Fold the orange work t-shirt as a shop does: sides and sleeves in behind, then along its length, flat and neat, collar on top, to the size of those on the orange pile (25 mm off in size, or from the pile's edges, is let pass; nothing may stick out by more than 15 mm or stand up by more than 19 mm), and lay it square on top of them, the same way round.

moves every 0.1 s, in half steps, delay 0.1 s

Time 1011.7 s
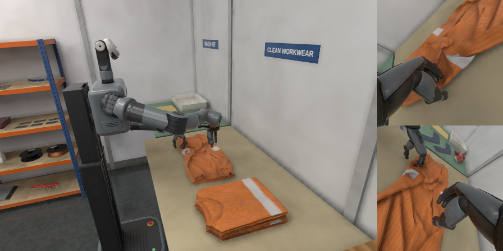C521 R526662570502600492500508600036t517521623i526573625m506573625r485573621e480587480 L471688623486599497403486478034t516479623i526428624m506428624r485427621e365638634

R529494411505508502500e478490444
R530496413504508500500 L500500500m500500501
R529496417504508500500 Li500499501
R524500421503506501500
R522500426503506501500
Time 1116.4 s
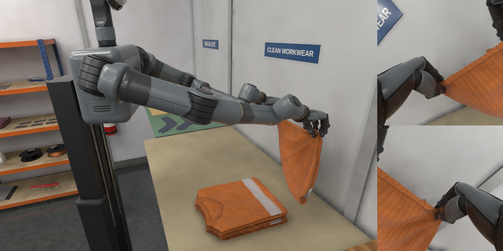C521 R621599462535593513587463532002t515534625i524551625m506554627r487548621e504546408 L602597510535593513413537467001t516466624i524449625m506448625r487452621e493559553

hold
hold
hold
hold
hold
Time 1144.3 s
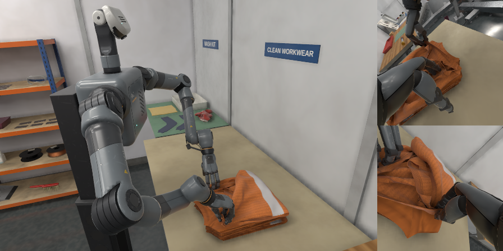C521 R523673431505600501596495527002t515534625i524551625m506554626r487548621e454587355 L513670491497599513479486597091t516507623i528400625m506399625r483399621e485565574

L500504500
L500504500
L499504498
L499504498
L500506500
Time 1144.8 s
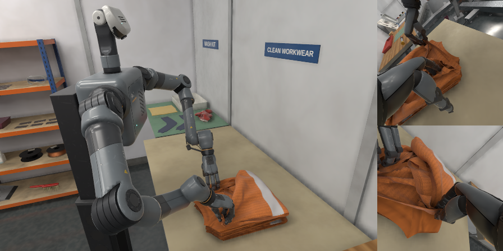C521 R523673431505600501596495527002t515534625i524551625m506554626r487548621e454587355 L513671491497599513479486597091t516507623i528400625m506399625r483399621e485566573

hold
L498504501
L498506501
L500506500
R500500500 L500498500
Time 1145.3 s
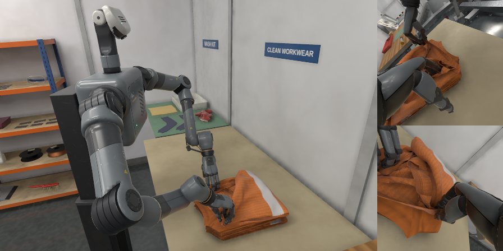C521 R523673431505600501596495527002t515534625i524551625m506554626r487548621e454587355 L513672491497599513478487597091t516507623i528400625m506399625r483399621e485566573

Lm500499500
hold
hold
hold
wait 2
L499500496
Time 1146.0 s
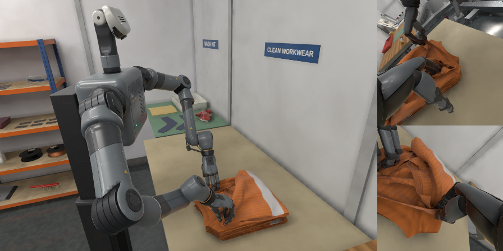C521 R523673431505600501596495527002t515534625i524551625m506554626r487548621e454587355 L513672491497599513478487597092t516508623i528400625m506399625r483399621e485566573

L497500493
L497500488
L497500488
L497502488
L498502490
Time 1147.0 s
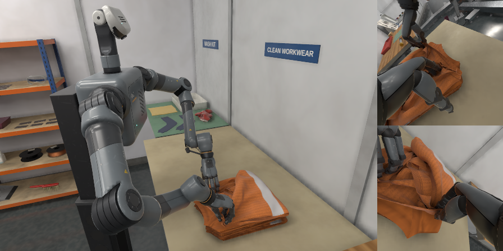C521 R523673431505600501596495527002t515534625i524551625m506554626r487548621e454587355 L512672485497599513478486597092t516508623i529399625m506399624r483399621e485570571

L497500488
L496500489
L497502488
L497502488
L498500490
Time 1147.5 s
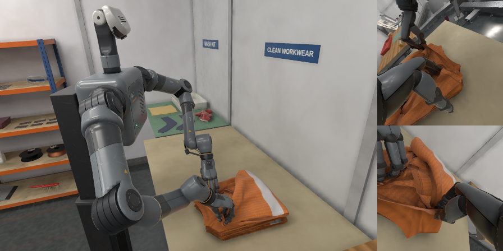C521 R523673431505600501596495527002t515534625i524551625m506554626r487548621e454587355 L511672483497599513478487597091t516508623i529399625m506400624r483399621e486571570

Lm500498500
hold
hold
L500490500t501494500i499505500m500506500r500504500
L504480499499498498500t501488500i499511500m500511500r501510500
L508474499497498499500t500488500i499511500m500512500r501511500
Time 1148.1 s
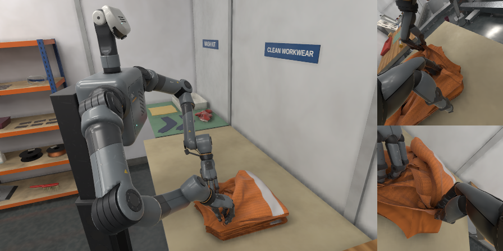C521 R523673431505600501596495527002t515534625i524551625m506554626r487548621e454587355 L511671482497599513478487597089t516506624i528401625m506400625r483400621e486571570

L511472500497498499500t500489500i499511500m500512500r501510499
L517468500497498499500t500489500i499511500m500512500r501511500
L522468500496498500500t500496500i500501500m500501500r501506500
L526468500496498500500t500492500i500502500m500501500r501506500
L531470503496496500500t500498500i500504500m500503500
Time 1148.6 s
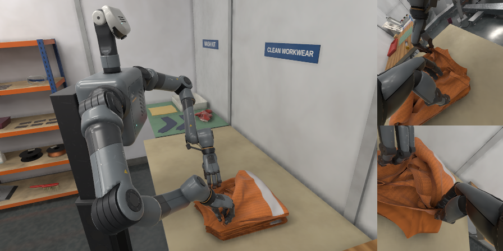C521 R523673431505600501596495527002t515534625i524551625m506554626r487548621e454587355 L516663482498600509476490597056t517489624i527416625m506417625r484417621e487565572

L536472503495496498500t500499500i500502500m500502500
L539478501495496498500t500495499i500505499m500504499
L540482503t500500499i500501500m500501500
L543486504496498500500t500495500i500503500m500502500
L540492503496498500500t500502500i500499500
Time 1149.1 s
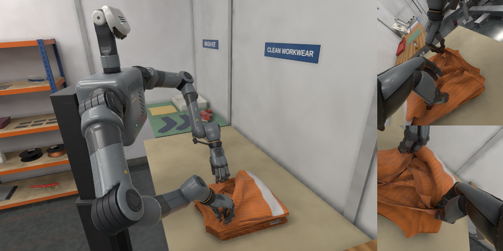C521 R523673431505600501596495527002t515534625i524551625m506554626r487548621e454587355 L525656482499600506473494596046t517483623i526421624m506421624r484420621e489560572

L540496503495496498500
L538498502i500499500
L531500503497498499500e517484484
L529502503497498499500e516488485
L525504503497498499500
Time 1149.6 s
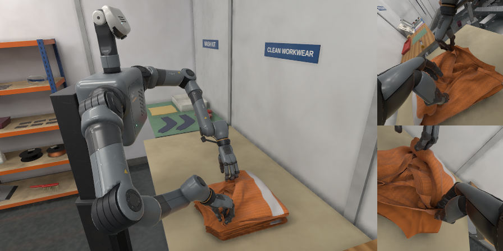C521 R523673431505600501596495527002t515534625i524551625m506554626r487548621e454587355 L536655483500600501471499596048t517485623i527421625m506421624r484420621e493556568

L513502499
L504500500
hold
hold
L499504492500496500500t500498500i500503500m500503500r500503500
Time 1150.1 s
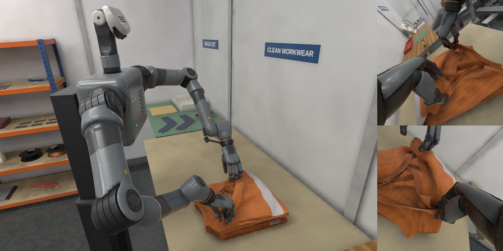C521 R523673431505600501596495527002t515534625i524551625m506554626r487548621e454587355 L539656483500600500470500595048t517485623i526421625m506421624r484420621e494555567

L500508485501490502500i500501500m500501500r500504500
L498512479503488501500t500493500i500503500m500501500r500504500
L501512476502486499500t500500501i500501500
L500516474500484500500t500497500i500503500m500502500r500505500
L500518474500482500500t500501500i500502500r500501500
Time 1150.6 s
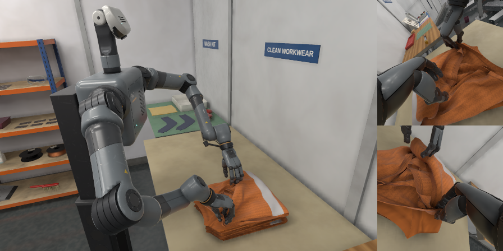C521 R523673431505600501596495527002t515534625i524551625m506554626r487548621e454587355 L539659478499600502459498591042t517482624i526424625m506423624r485426621e492566566

L500520474503482501500t500496500i500502500m500501500r500503500
L501524476503480501500t500501500i500501500r500498500
L502526478502482499500t500501500i500499500
L501526482502482499500i500499500
L500526485502484499500
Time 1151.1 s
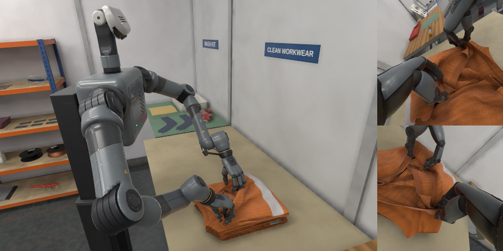C521 R523673431505600501596495527002t515534625i524551625m506554626r487548621e454587355 L539665472498600503445496584040t517481624i526425625m506425624r485426621e489576563

L498526490502486499500
L500522494500486500500
L500518496500488500500
L499512498
hold
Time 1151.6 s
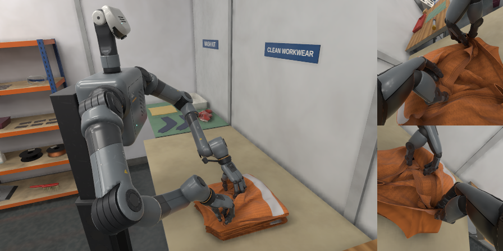C521 R523673431505600501596495527002t515534625i524551625m506554626r487548621e454587355 L539671470497600504435495576040t517482624i526425625m506425624r485425621e486586559

Lr500499500
hold
Lm500500501
hold
hold
L502502499
hold
Lm500500499
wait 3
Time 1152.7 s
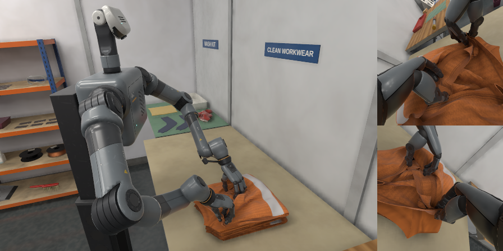C521 R523673431505600501596495527002t515534625i524551625m506554626r487548621e454587355 L539671470497600504435495576040t517482624i526425625m506425624r485425621e485586559

L500502500
L500504500
L500506500
L500506500
L500506500
Lm500500501
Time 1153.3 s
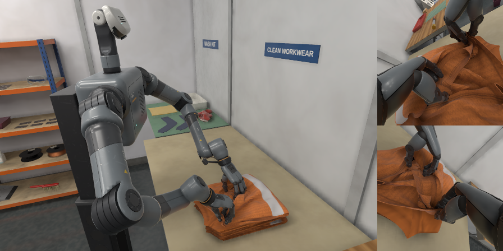C521 R523673431505600501596495527002t515534625i524551625m506554626r487548621e454587355 L539672470497600504435495576040t517482623i526425625m506425624r485425621e485587558

L500506500i500501500
R500500500 L500500500
Lm500499500
hold
hold
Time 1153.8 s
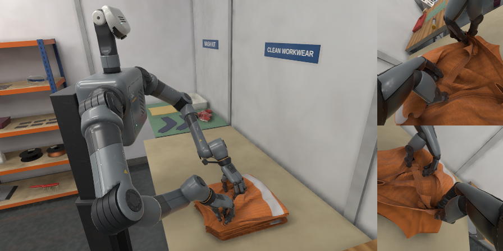C521 R523673431505600501596495527002t515534625i524551625m506554626r487548621e454587355 L539672470497600504435495576040t517482623i526425625m506425625r485425621e485587558

hold
Li500499500
Lt500498500i500502500m500502500r500501500
L498502501501500502500t500495500i500505500m500505500r500505500
L497502503503500503500m500505500
L497502503t500496500i500505500m500506500r500505500
L497502503503500503500t500496500i500505500m500506500r500505500
L496502506t500496500i500505500m500506500r500505500
L496500506501500504500t500496500i499505500m500506500r500505500
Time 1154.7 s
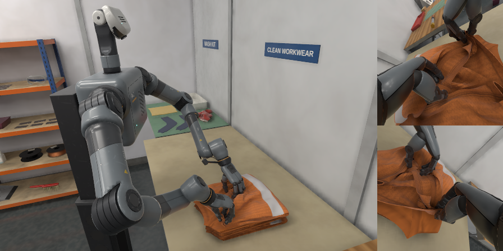C521 R523673431505600501596495527002t515534625i524551625m506554626r487548621e454587355 L538673471495600506435493576027t517476624i525432625m506432625r485431621e486586558

L496502506503500503500t500496500i499506500m500506500r500505500
L495502504503500503500t500496500i499506500m500506500r500505500
L495502504503500503500t500495500i499506500m500506500r500505500
L496500506503500503500t500495500i499507499m500506499r500505500
L495500504503500503500t500495500i499507499m500507499r500505500
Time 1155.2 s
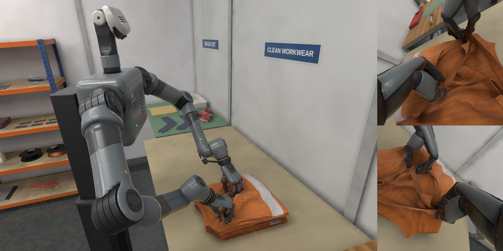C521 R523673431505600501596495527002t515534625i524551625m506554626r487548621e454587355 L537673472493599508435489576012t517469624i525441625m506442625r486439621e487585559

L495500504504500505500t500495500i499506500m500506500r500505500
L495500504504500505500t500494500i500505500m500506500r500506500
L497500503505500502500t500494499i499506499m500506499r501506500
Lt500494500i499506499m500505499r501506500
L499500503501500502500t500495500r501506499
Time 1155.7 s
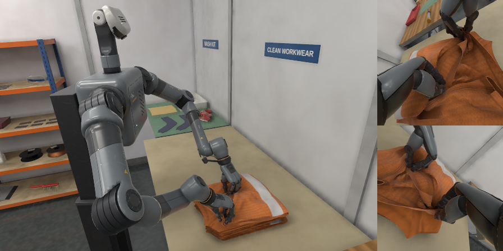C521 R523673431505600501596495527002t515534625i524551625m506554626r487548621e454587355 L536673473490599512436484575000t517463624i524449625m506450625r487446622e488583558

Lt500495500
Lt500493499
Lt501494498m500502499
Lt501491497i500505498m500503499
Lt502487495i499508497m500505498
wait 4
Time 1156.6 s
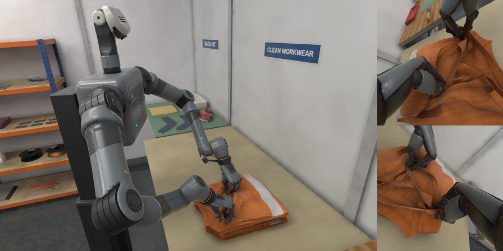C521 R523673431505600501596495527002t515534625i524551625m506554626r487548621e454587355 L536673474489599512436484575000t516459624i524450625m506452625r487452621e488583558

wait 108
L499500498
L498500494
L496502491
L494502490
L493500488m500504498
L493500488
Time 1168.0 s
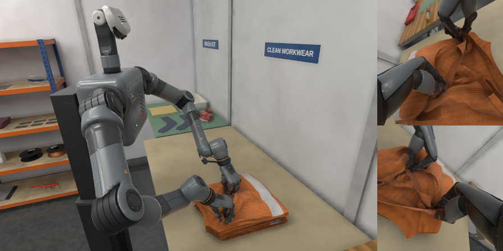C521 R523673431505600501596495527002t515534625i524551625m506554626r487548621e454587355 L535673471489599512436484575000t516459624i524450625m506452625r487452621e488584557

L494500490
L494500490
L496500489
L496500491
L494500491
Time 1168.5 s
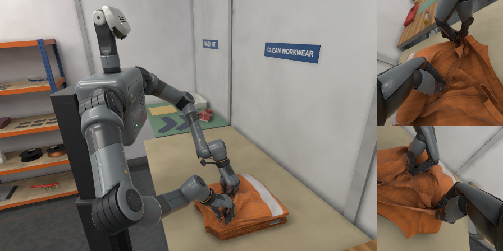C521 R523673431505600501596495527002t515534625i524551625m506554626r487548621e454587355 L534673469489599512436484575000t516459624i524450625m506452625r487452621e488585556

L494500490
L493500488
L494500490
L494500490
L494500490
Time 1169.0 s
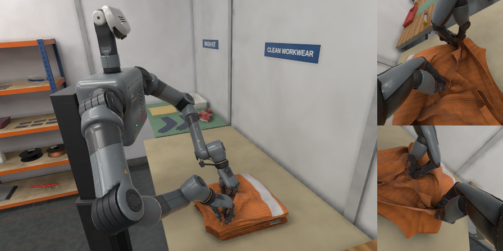C521 R523673431505600501596495527002t515534625i524551625m506554626r487548621e454587355 L532673466489599512436484575000t516459624i524450625m506452625r487452621e488586555

L496500491
L496500491
L494502490
L494502490
hold
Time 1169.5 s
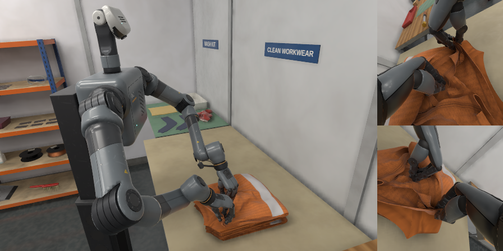C521 R523673431505600501596495527002t515534625i524551625m506554626r487548621e454587355 L530673463489599512436484575000t516459624i524450625m506452625r487452621e488588553

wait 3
L500498500
L500494500497504499500t501492497i500504499m500500499r500497501
L500488500497508497500t501506499i501490501m500492499r499488502
L499486503494512496500t500520500i502480501m500478500r498479501
L501482504492514497500t500524500i502477500m500471502r498478500
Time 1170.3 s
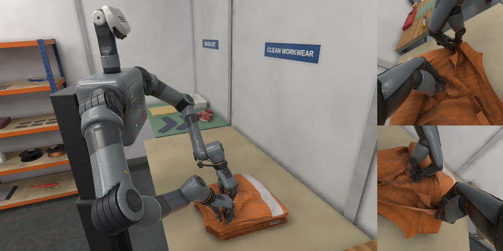C521 R523673431505600501596495527002t515534625i524551625m506554626r487548621e454587355 L530672463491599511438485577000t516460623i524449625m506450624r487448622e488587554

L505482507492514497500t500518500i502482499m500481500
L507480508494516496500i501489498m500491499r499490499
L508482510492518497500
L511484511492518497500
L512484514492518497500
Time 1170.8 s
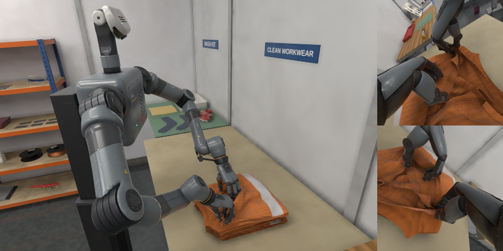C521 R523673431505600501596495527002t515534625i524551625m506554626r487548621e454587355 L532667464496600505450493586043t517483623i526424625m506423625r485424621e489582558

L515486516492518497500
L515492516492518497500e517460506
L517496515492516497500e520460501
L516502513492516497500
L513506512494514496500
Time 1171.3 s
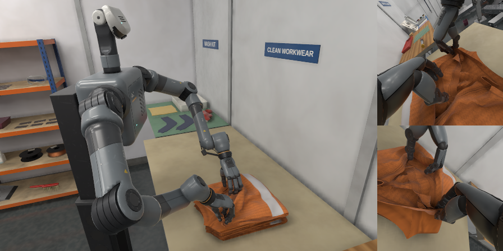C521 R523673431505600501596495527002t515534625i524551625m506554626r487548621e454587355 L536664468500600497467502594044t517483623i526423624m506423625r485423621e494570560

L511506506495512498500
L509508505495510498500
hold
L501502502
hold
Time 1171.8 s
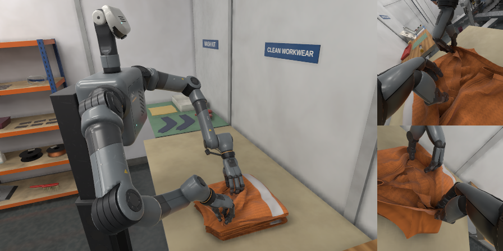C521 R523673431505600501596495527002t515534625i524551625m506554626r487548621e454587355 L539666470502600493475507597044t517483623i526423624m506423625r485423621e498565558

L500500500
hold
hold
L503504501
L506508504
L509512505
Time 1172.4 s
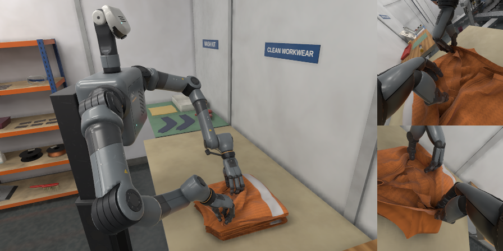C521 R523673431505600501596495527002t515534625i524551625m506554626r487548621e454587355 L539666470502600493475507597044t517483623i526423624m506423625r485423621e498565557

L507514506
L506514504
L506516504
L503514503
L503512503
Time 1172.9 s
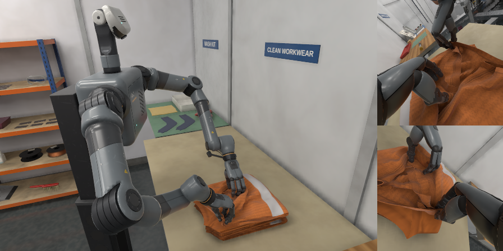C521 R523673431505600501596495527002t515534625i524551625m506554626r487548621e454587355 L541670471502600493475507597044t517483623i526423624m506423625r485423621e500565554

hold
L500502500
hold
hold
hold
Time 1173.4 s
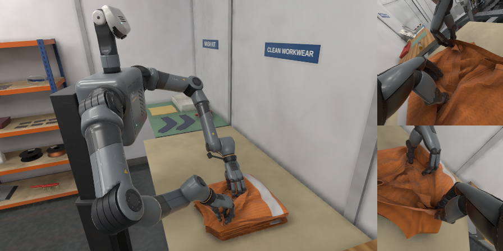C521 R523673431505600501596495527002t515534625i524551625m506554626r487548621e454587355 L541671471502600493475507597044t517483623i526423624m506423625r485423621e500565553

L500502500
L500504500
L500504500
L500504500
L500506500
L500506500
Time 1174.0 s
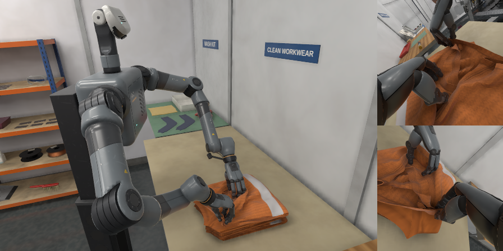C521 R523673431505600501596495527002t515534625i524551625m506554626r487548621e454587355 L541672471502600493475507597044t517483623i526423624m506423625r485423621e500565553

L500504500
L500504500
L500506500
L500506500
R500500500 L500500500i500501500
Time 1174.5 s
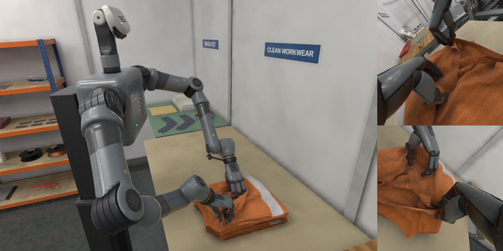C521 R523673431505600501596495527002t515534625i524551625m506554626r487548621e454587355 L541673471502600493475507597044t517483623i526423624m506423624r485423621e501566552

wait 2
Li500500501
Lt500500501
hold
Lt500499500i500503500m500501500r500501500
L499502503t500494499i499507499m500505500r500505500
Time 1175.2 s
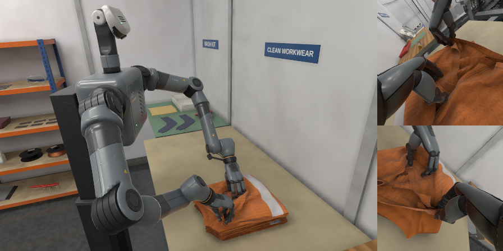C521 R523673431505600501596495527002t515534625i524551625m506554626r487548621e454587355 L541673471502600493475507597044t517483624i526423625m506423624r485423621e501566552

L500502504501502502500i499507499
L499502507t500495500i499506500m500505500r500505500
L500502504i500505500m500505500r500505500
L498504505t500497500i500505500m500505500r500505500
L499504507t500496500i499506500m500505500r500505500
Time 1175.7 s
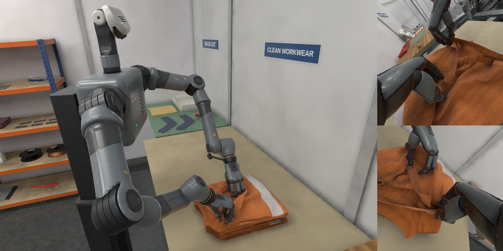C521 R523673431505600502596495527002t515534625i524551625m506554626r487548621e454587355 L541673472501600493476507597030t516477624i525431625m506430625r485430621e503562550

L497504510i499506500m500505500r500505500
L497504508t500496500i499507499m500505500r500505500
L499504507t500497500i499507499m500505500r500505500
L499504507503500501500t500497501i499506500m500506500r500505500
L497504508t500497501i499505500m500506500r500505500
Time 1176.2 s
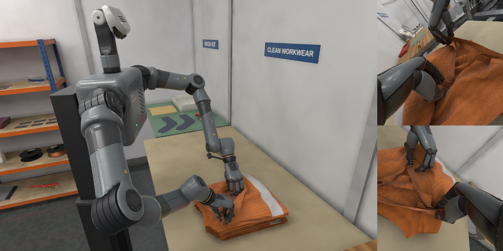C521 R523673431505600502596495527002t515534625i524551625m506554626r487548621e454587355 L540674474501600494476507597016t517471623i525439625m506437625r486438621e503561550

L497504508t500496500i499507499m500506499r500505500
L497506508t500494500i499508499m500506500r500505500
L497506510t500494500m500506500r500505500
L497506510t500495500i499507499m500506500r500506500
L497506510503500501500t500494500i499508499m500507499r501506500
